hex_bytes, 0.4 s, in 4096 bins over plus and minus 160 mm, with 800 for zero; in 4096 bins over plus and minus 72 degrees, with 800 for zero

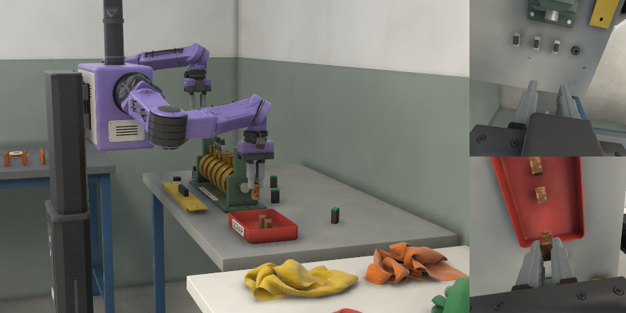R 58 411 1878, 0 100 1, -95 0 -30, 15. L -141 275 2558, 0 100 0, -95 0 -30, 30. Base. Camera 1356, 0 17 98, 100 0 0

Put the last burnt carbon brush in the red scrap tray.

86D805866800800800DED800800800800800800AF5800800800
